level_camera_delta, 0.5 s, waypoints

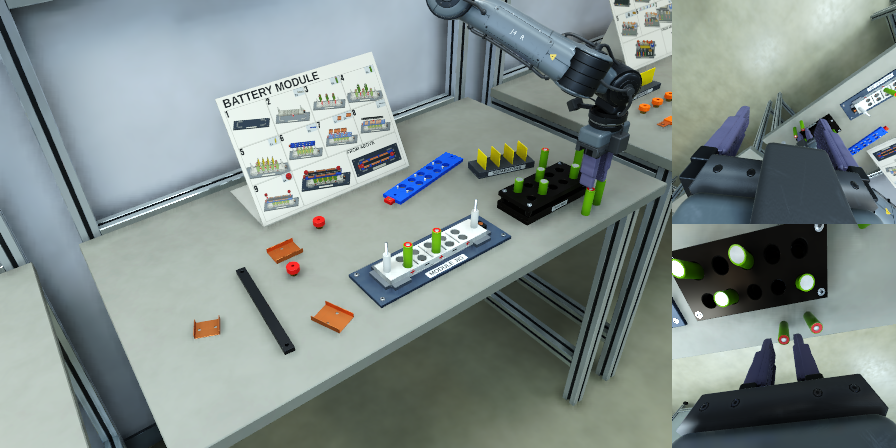R 491 653 997, 0 100 0, 84 0 55, 28. L 545 398 764, 0 100 0, -95 0 31, 94. Base. Camera 747, -5 59 80, 100 8 0

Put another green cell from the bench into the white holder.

R500536499 B500500500
